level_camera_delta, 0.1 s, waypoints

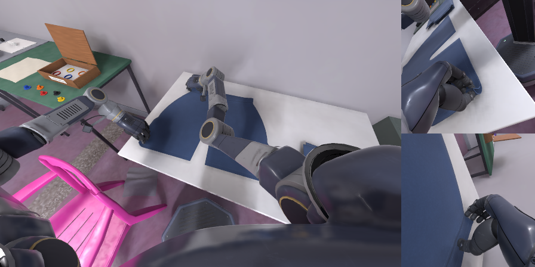R -30 534 679, 8 86 50, -95 -9 30, 49, tips 13 15 124, 21 79 126, 4 79 125, -13 79 122, -28 82 110. L -273 535 324, 5 100 -2, -95 5 30, 0, tips 17 -44 122, 23 -57 125, 4 -54 124, -12 -51 122, -27 -53 109. Base. Head -15 56. Camera 1331, 0 83 56, 100 0 0

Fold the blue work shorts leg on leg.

R500505500500500500499t503500501i500499500m500500500r500497500l500498500 L499503500500499499500t501477488i497517493m501504498r500500500l500499500 B500500500 E502499
